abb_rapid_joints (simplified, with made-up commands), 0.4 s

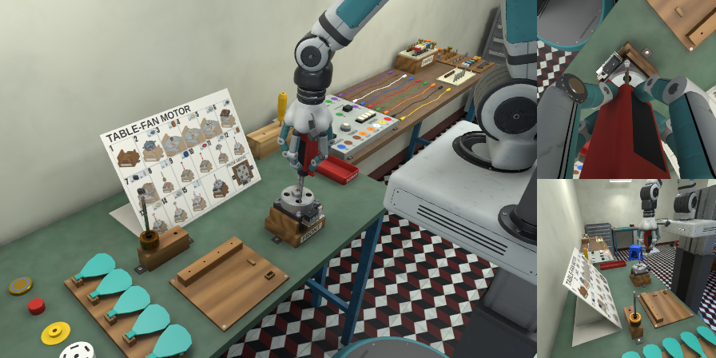R joints -24 9 134 0 37 35, 397 149 254, 0 -1 -100, 98 -19 0, 41, tips 0 -27 147, 25 -8 146, 16 22 146, -18 26 146, -27 -9 146. Torso joints 798. Base. Camera -83 823 761, 54 -62 -57, -73 -68 4
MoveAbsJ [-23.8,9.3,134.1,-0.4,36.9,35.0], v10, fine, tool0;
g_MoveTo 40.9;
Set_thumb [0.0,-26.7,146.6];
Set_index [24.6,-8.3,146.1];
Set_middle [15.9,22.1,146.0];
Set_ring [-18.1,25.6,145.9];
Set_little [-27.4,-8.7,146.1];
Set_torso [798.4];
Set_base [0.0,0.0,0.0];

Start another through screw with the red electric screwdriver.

MoveAbsJ [-23.6,10.8,134.1,0.0,35.3,34.6], v20, fine, tool0;
g_MoveTo 26.1;
Set_thumb [0.0,4.4,126.6];
Set_index [-15.5,1.7,113.1];
Set_middle [0.8,-11.9,122.0];
Set_ring [3.6,-5.4,122.0];
Set_little [11.5,-3.6,120.1];
Set_base [-0.1,0.0,0.0];
